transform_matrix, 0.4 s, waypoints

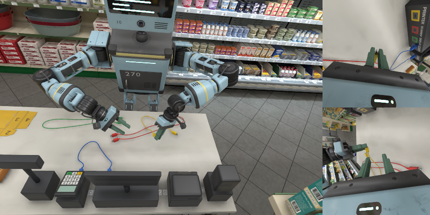R 508 -56 1002, 12 78 -62, 36 -61 -71, 34. L 506 111 944, 31 -36 -88, 58 -66 47, 11. Base. Camera 1047 46 1665, -73 8 -68, 3 100 9
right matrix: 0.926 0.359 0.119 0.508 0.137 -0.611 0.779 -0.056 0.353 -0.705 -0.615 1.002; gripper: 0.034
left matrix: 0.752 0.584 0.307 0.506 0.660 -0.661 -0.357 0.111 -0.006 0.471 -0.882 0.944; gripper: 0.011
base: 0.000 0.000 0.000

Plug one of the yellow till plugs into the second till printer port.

right matrix: 0.925 0.361 0.121 0.513 0.137 -0.613 0.778 -0.022 0.355 -0.703 -0.617 0.975
left matrix: 0.833 0.412 0.369 0.531 0.553 -0.617 -0.560 0.064 -0.003 0.671 -0.742 0.942; gripper: 0.000
